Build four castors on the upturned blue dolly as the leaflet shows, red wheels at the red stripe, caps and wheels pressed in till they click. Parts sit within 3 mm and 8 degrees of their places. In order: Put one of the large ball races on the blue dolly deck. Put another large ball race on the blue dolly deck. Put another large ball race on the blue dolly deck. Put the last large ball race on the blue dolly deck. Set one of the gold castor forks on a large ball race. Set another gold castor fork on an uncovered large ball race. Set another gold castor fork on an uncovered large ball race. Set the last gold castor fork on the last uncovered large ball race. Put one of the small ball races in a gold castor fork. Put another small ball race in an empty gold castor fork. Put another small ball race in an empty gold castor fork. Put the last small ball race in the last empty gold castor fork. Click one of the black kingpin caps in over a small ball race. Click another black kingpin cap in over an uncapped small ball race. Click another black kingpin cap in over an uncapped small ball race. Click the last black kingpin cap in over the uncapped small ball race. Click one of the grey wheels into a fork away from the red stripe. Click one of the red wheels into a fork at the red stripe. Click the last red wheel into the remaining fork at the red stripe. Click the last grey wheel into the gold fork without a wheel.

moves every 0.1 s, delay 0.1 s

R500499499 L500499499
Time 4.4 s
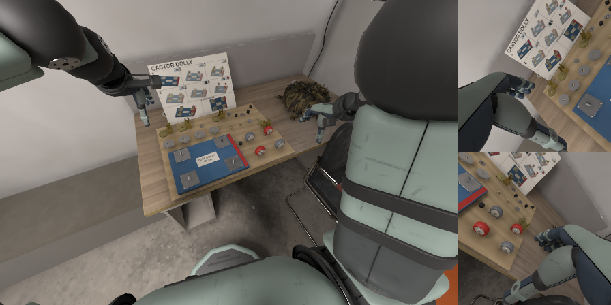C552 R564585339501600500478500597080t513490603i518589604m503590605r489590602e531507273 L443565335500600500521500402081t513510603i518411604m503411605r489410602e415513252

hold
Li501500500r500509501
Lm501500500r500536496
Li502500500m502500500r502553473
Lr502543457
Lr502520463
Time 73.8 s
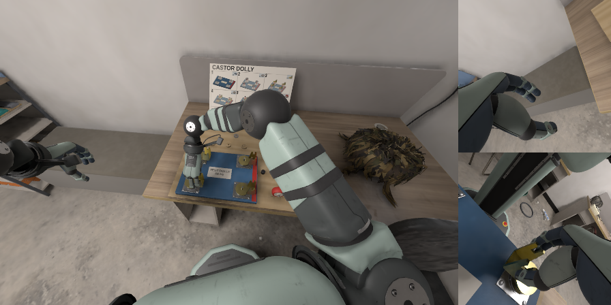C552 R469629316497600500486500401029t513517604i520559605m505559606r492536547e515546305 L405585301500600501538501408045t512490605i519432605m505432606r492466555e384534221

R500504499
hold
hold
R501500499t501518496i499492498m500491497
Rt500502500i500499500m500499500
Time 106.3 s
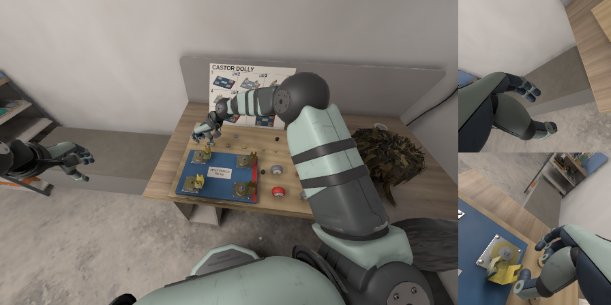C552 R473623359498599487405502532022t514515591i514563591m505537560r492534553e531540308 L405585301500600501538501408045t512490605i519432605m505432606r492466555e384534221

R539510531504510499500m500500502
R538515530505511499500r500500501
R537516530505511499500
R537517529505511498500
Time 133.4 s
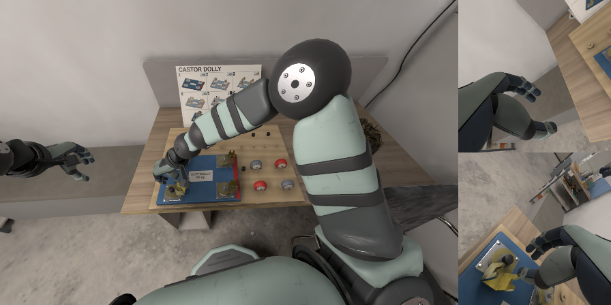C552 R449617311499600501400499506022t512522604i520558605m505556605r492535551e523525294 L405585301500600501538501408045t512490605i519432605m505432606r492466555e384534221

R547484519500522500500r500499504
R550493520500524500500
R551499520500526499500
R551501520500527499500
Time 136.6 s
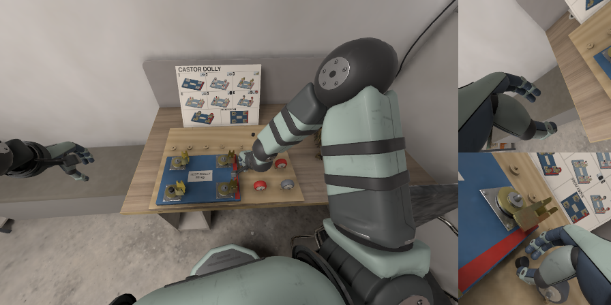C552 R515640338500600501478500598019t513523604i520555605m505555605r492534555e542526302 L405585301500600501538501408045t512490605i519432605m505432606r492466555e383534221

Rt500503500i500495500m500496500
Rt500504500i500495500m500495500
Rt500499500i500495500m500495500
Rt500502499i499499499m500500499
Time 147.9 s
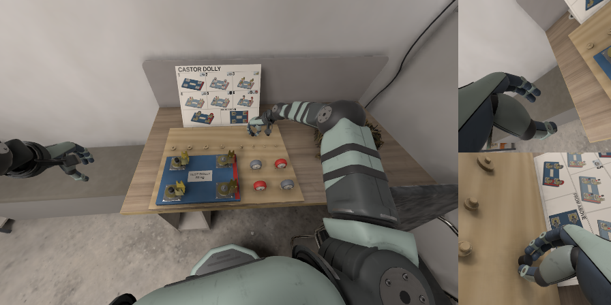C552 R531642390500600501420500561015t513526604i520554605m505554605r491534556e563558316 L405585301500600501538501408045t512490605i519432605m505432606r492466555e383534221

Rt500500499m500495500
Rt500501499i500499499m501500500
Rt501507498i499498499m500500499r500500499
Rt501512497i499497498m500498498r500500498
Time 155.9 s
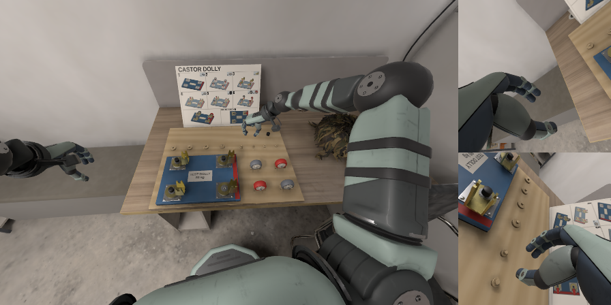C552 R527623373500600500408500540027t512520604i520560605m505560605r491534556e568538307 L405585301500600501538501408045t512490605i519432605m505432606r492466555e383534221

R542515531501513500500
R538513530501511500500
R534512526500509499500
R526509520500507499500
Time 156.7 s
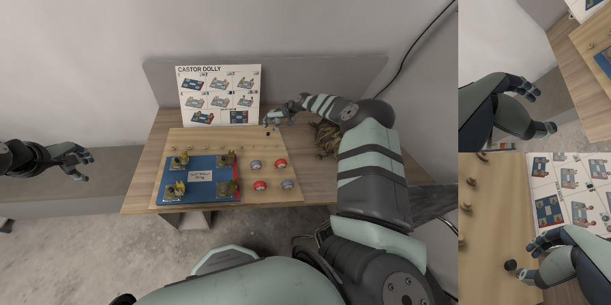C552 R551631392501600500421500561027t512520604i520560605m505560605r491534556e573555312 L405585301500600501538501408045t512490605i519432605m505432606r492466555e383534221

hold
hold
hold
R499499498
hold
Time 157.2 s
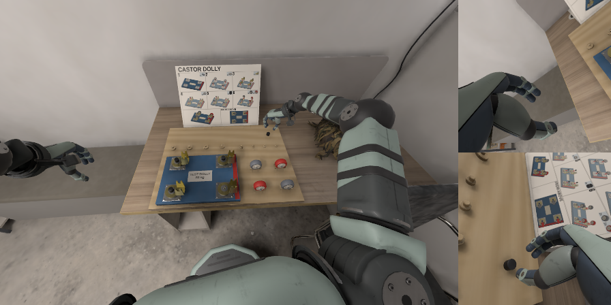C552 R551631391501600501421500561027t512520604i520560605m505560605r491534556e573555312 L405585301500600501538501408045t512490605i519432605m505432606r492466555e383534221

hold
hold
R499505499t501502500i500499500m500499500
R499512499t501506499i499497499m500497499r500500499
R500516499t500501500i500499500m500499500r501500500
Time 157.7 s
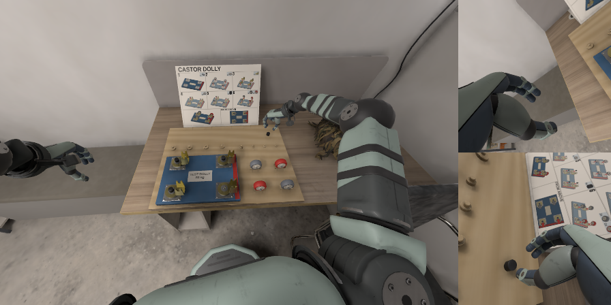C552 R551632391501600501421500561027t512520604i520560605m505560605r491534556e573556313 L405585301500600501538501408045t512490605i519432605m505432606r492466555e383534221

R500517499t500504499i500497499m500497499r500500499
R500515499t500499500i500500501m500499500r500500501
R500513498t500503500i500497500m500496500
R500507498i500496501m500496501
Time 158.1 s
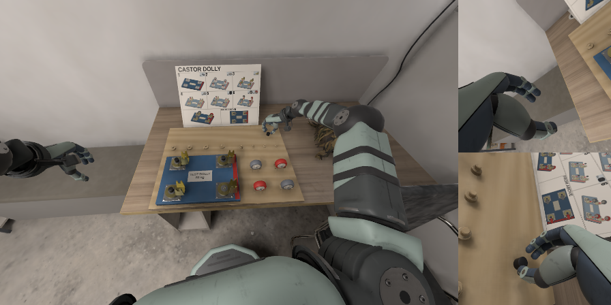C552 R551639391501600501420500561020t513524604i520557605m505557605r492534555e572561314 L405585301500600501538501408045t512490605i519432605m505432606r492466555e383534221

Ri500495500m500496501
Rt500503501i500495500m500495500
Ri500494500m500494500
Rt500499500i500494500m500494499
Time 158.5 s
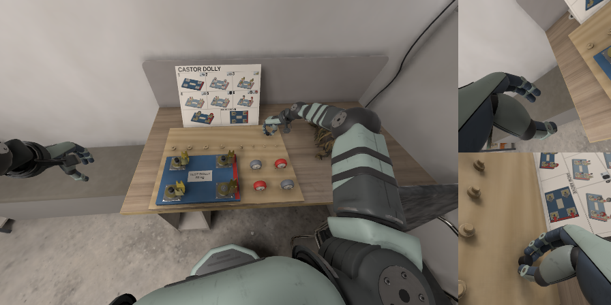C552 R551641391501600501420500561014t513525604i520552606m505552606r492534556e572562314 L405585301500600501538501408045t512490605i519432605m505432606r492466555e383534221

Rt500504499i500498499m500498499r500500499
Rt501510497i499498498m500498498r500500498
Rt501515495i499497498m500497498r500500497
Rt501513496
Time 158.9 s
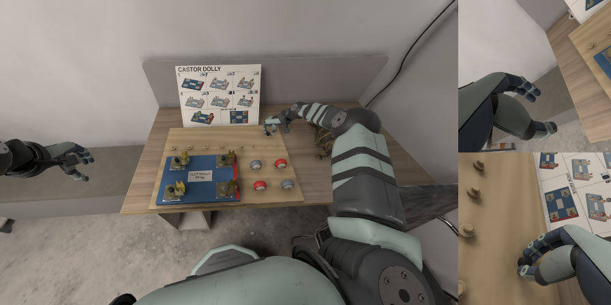C552 R551641391501600501420500561012t513525605i520550605m505550605r492534555e572562314 L405585301500600501538501408045t512490605i519432605m505432606r492466555e383534221

R500498499i499494498m499494497r500500498
R500490499i499493498r500500498
R498481496500499501500r500500498
R489479483500493501500
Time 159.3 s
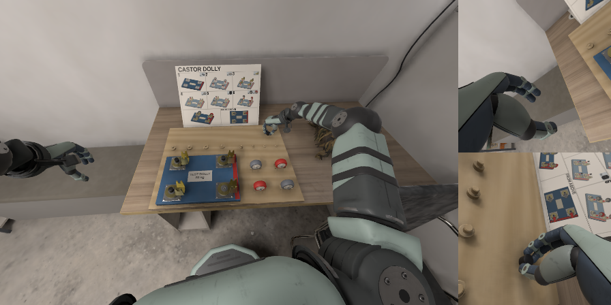C552 R551639391501600501420500561010t513527604i520551605m505550605r492534552e573559313 L405585301500600501538501408045t512490605i519432605m505432606r492466555e383534221

R481482470500485500500m500495499r500500498
R474485462501479500500
R471487458500476500500
R471488457500473500500m500495498r500501498e493479494
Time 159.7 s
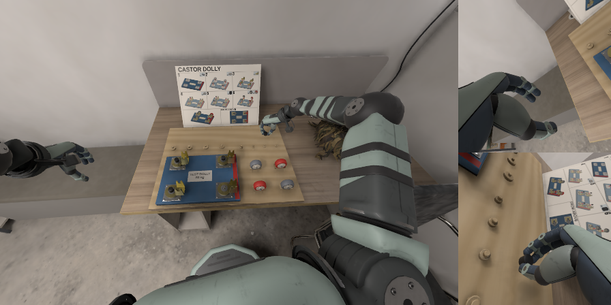C552 R543633381500600501410499544010t513527604i521551605m505550606r492534550e572549311 L405585301500600501538501408045t512490605i519432605m505432606r492466555e383534221

R471488457500471500500e491482495
R471489457499469500500e487485497
R471489457499468499500
R470489457499467500500r500501499
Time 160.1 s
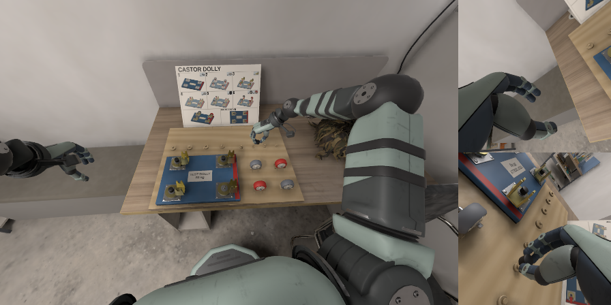C552 R529627361500600501400500497010t513527604i521551605m505550606r492535548e566538308 L405585301500600501538501408045t512490605i519432605m505432606r492466555e383534221

R470489458499467500500
R471489458500467500500
R471489457500468500500
R471489457499469500500
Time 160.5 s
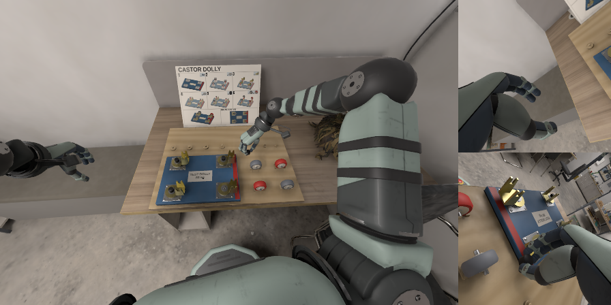C552 R517624345500600501411501455010t513527604i521551605m505550606r492536547e558533306 L405585301500600501538501408045t512490605i519432605m505432606r492466555e383534221

R471489458499469500500
R472490458500471500500
R472493457500474500500
R474498460499478500500
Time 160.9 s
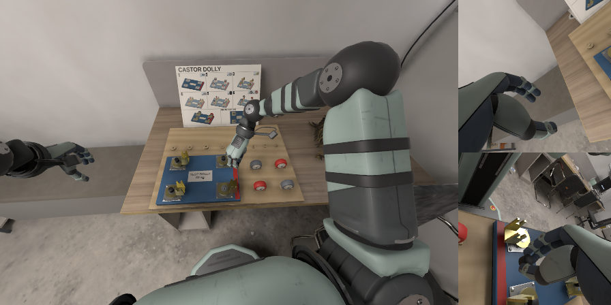C552 R505619327500600501440501420010t513527604i521551605m505550606r492536547e543527302 L405585301500600501538501408045t512490605i519432605m505432606r492466555e383534221

R478503466499481500500
R486509477500487501500
R493512488500492501500
R498508495
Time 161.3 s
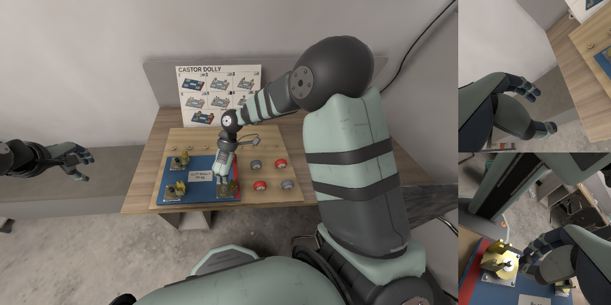C552 R495620313500600501465501407010t513527604i521551605m505550606r492536547e531525298 L405585301500600501538501408045t512490605i519432605m505432606r492466555e384534221

hold
R501500499
R501500499500500500500i498492497
R501501499t501513496i498491497m500494497
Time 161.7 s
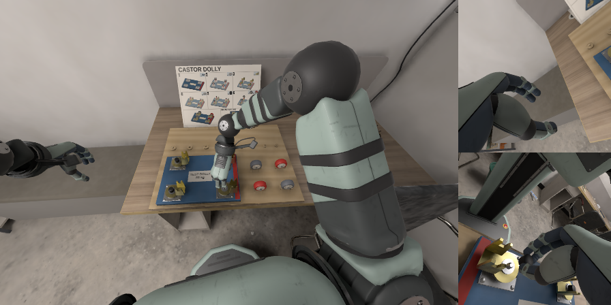C552 R494623312500600501467501405010t513527604i521551605m505550606r492536547e529526298 L405585301500600501538501408045t512490605i519432605m505432606r492466555e383534221

R501505500t502520492i497488495m500490495
R501509500t503523491i497487495m500489495
R501513500500499500500m500490495
R501514500
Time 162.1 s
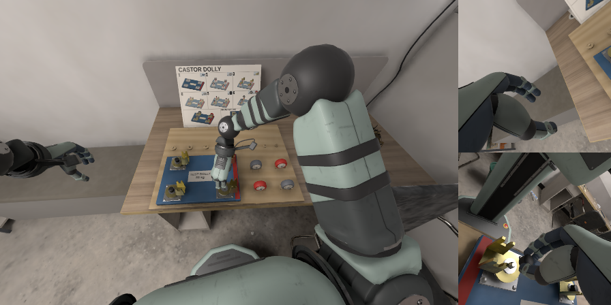C552 R494625312500600501468500405009t513528604i519550605m505549605r492536547e528528299 L405585301500600501538501408045t512490605i519432605m505432606r492466555e383534221

R501514499
R501513499
R502511499
R501508500
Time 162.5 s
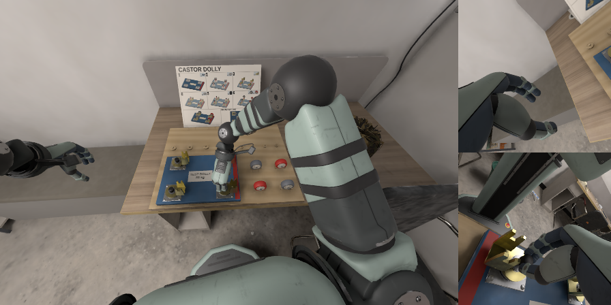C552 R494631312500600500469500405009t513528604i519551605m506549605r492536547e525531301 L405585301500600501538501408045t512490605i519432605m505432606r492466555e383534221

R501507500
R501507499
hold
hold
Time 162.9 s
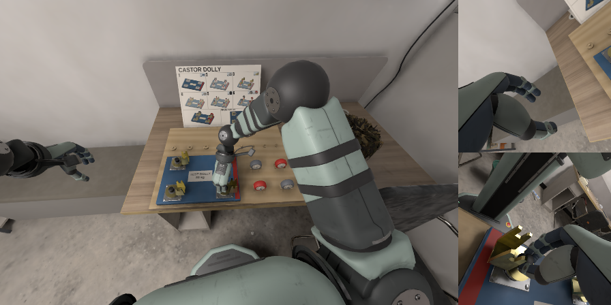C552 R494633312500600501469501405009t513528604i519550605m506548604r492536547e525533302 L405585301500600501538501408045t512490605i519432605m505432606r492466555e383534222

R501500500
R501496500
R501496499
R501496499
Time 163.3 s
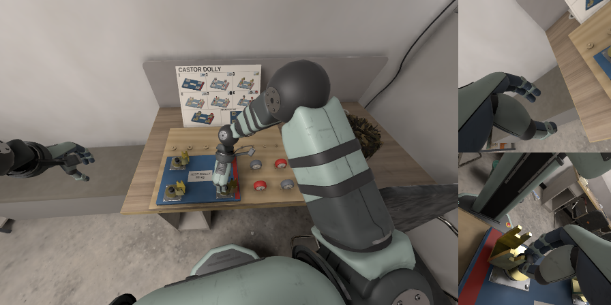C552 R494633312500600500469500405009t513528604i519551605m506549605r492536547e525533301 L405585301500600501538501408045t512490605i519432605m505432606r492466555e383534221

hold
hold
R501499499
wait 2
R501499499t501523490m499492496
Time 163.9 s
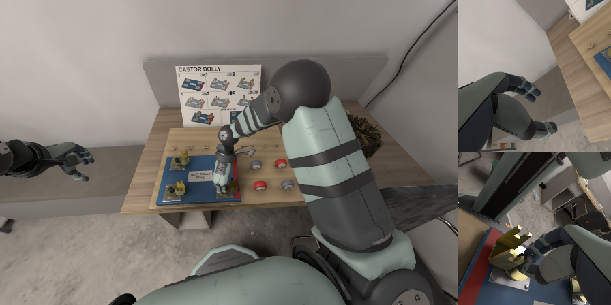C552 R494633312500600500468500405009t512528604i519551605m505548605r492536547e525533301 L405585301500600501538501408045t512490605i519432605m505432606r492466555e383534221

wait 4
R501498499t501516494i499490497m500494498
R501497499t500505498i500497499m500498499
Rt500499500i500501500m500501500
R501497500
Ri499501500m500501500
R501497499t500500499
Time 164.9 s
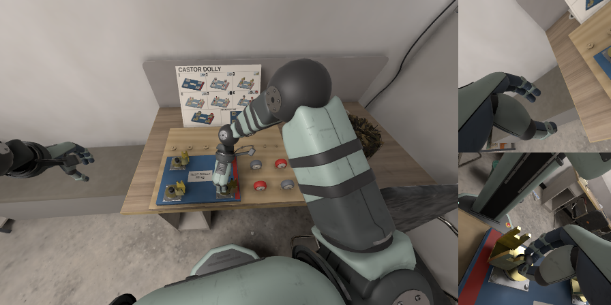C552 R494632312500600501468500405013t512526604i519553606m505550605r492536547e525532301 L405585301500600501538501408045t512490605i519432605m505432606r492466555e383534221

R501489499t500497499i500503499m500503499
R502479499500501500500t500495500i500505499m500507499r500499503
R508467500500504500500i501504500m500506500r500498505
R517462501500507500500t500498501r500498505
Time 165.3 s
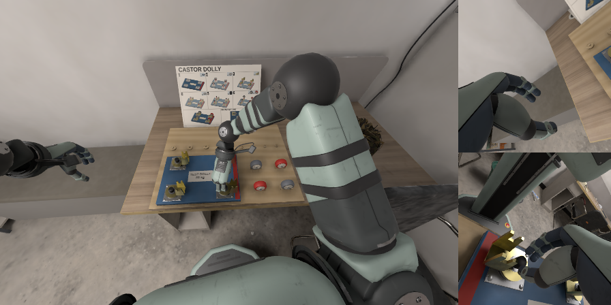C552 R494628312500600501468501405018t512523604i519555605m505553605r492536548e527529300 L405585301500600501538501408045t512490605i519432605m505432606r492466555e383534221

R532469502500515500500t500496500i501503500m500504500r500499505
R546483502500523500500t501494500i500506500m500507500
R553497503500528500500t501491500i500509500m500510500
R554507504500531500500t500489500i500511500m500511500r500500501
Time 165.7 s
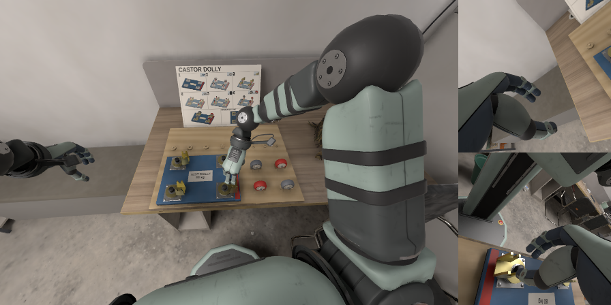C552 R509615313500600501444501417032t513517604i520562605m505562605r492534554e544517293 L405585301500600501538501408045t512490605i519432605m505432606r492466555e383534221

R553513504500532500500t500488500i500511500m500511500
R553514504500533500500t500489500i500510500m500510500
R553514503500533500500i500507500
R553514503500531500500
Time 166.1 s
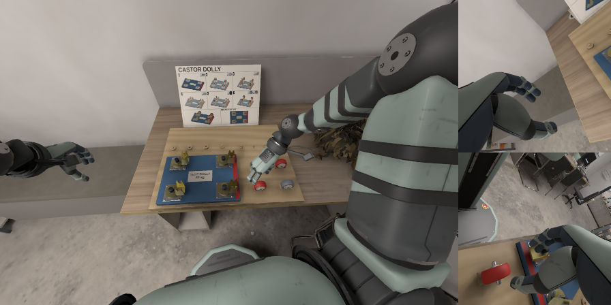C552 R532621315500600501411500454058t513504604i520575605m505575605r492534555e561517291 L405585301500600501538501408045t512490605i519432605m505432606r492466555e383534221

R549513503500526499500
R544511503500522499500
R534509502500515500500
R523506502500509500500
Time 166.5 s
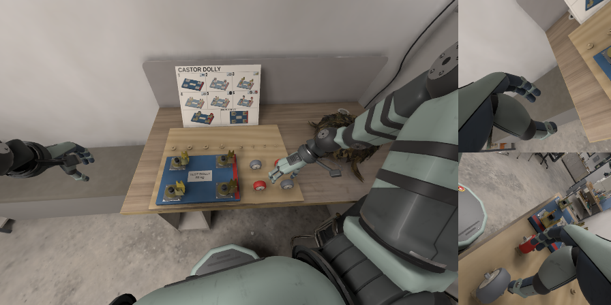C552 R551626316500600500401500487063t513501604i520577605m505577605r492534555e571519290 L405585301500600501538501408045t512490605i519432605m505432606r492466555e383534221

R511503501
R503500500501501499500
R500499499
hold
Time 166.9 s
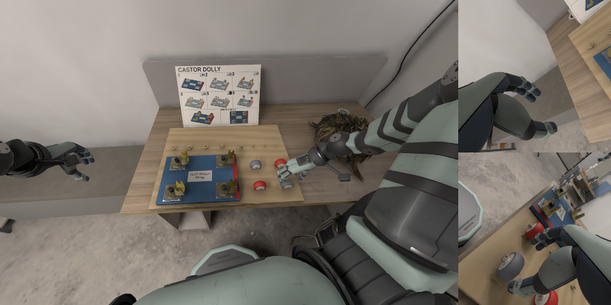C552 R557628317500600501400500495063t513501604i520577605m505577605r492534555e575520289 L405585301500600501538501408045t512490605i519432605m505432606r492466555e383534221

R500500499500500500500t500502500i500498500m500498500
R501503499t500504500i500499500
R501507499t500513500i500494500m500494500r500500499
R500513499t500501500i500499500m500499500r500500501
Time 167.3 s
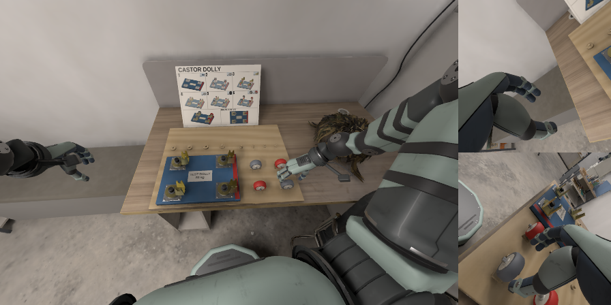C552 R557629317501600501400501495058t513504604i520576605m505575605r492534555e576521290 L405585301500600501538501408045t512490605i519432605m505432606r492466555e383534221

R500518499t500508500i500495500m500495500r500500499
R500518499t500501500i500499500m500499500r500500501
R500515499t500504500i500495500m500495500
R500508499t500506500i500493500m500493500
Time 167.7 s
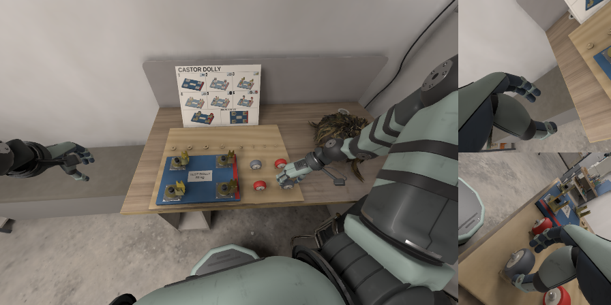C552 R557635317500600501400501495048t513511605i520572605m505571605r492534555e577525294 L405585301500600501538501408045t512490605i519432605m505432606r492466555e383534221

Rt500499500i500490500m500490500
Rt500502500i500499500m500499500
Rt501515498i500496500m500496499r500500498
Rt502527495i499492499m500492498
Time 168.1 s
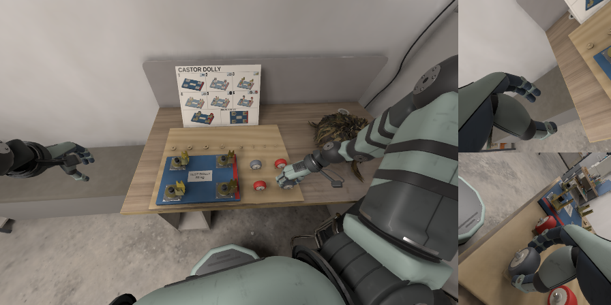C552 R557637317501600501400501495045t512509605i520567606m505567605r492534556e577527295 L405585301500600501538501408045t512490605i519432605m505432606r492466555e383534221

Rt502530493i499488498m500488497r500500497
Ri499487498m500487497
R500495499t502530492i499485497m500485496r500500498
R500486499r500500498
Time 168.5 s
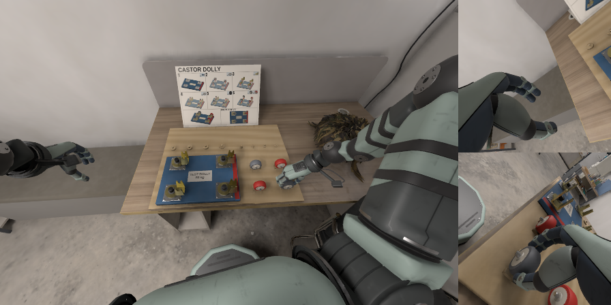C552 R557637317501600501400501495042t513512605i520568606m505568605r492534553e577527295 L405585301500600501538501408045t512490605i519432605m505432606r492466555e383534221

R497474499t503529492r500500498
R492464499
R482461498r500500498
R469466497
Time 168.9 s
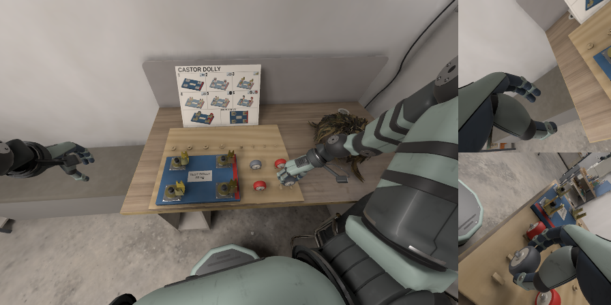C552 R555627317500600501400500495042t512513605i521567605m505568605r492534551e574519289 L405585301500600501538501408045t512490605i519432605m505432606r492466555e383534221

R458475496
R452485495r500501498
R450492495
R449497496
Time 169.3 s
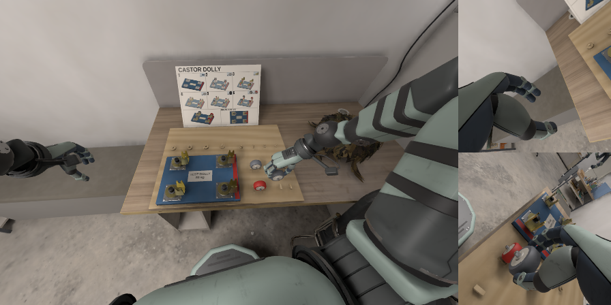C552 R539616316501600501400501495042t512513605i521567605m505568605r492534549e565511282 L405585301500600501538501408045t512490605i519432605m505432606r492466555e383534222

R449499495
R449499495t504529492r500501499
R449498495
R449498496
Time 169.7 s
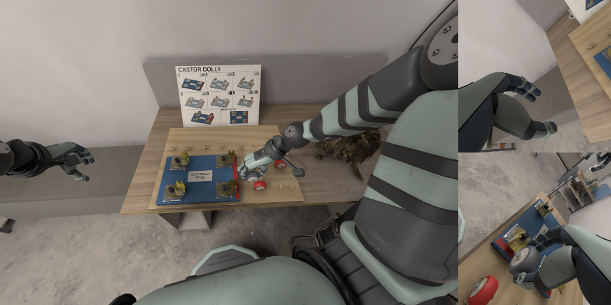C552 R513615314501600501400501495042t513513605i521568605m505568605r492535547e550510283 L405585301500600501538501408045t512490605i519432605m505432606r492466555e383534221

R450499495
R450499496
R450499496
R449499496
